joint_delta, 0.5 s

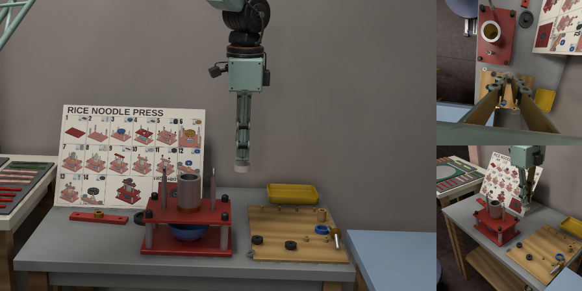R joints -15 33 94 0 51 40, 803 213 985, 2 0 -100, 41 91 1, 14. Torso joints 26. Camera 194 -965 1406, 40 87 -30, 91 -41 3

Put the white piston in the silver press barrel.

R484403613502498515493
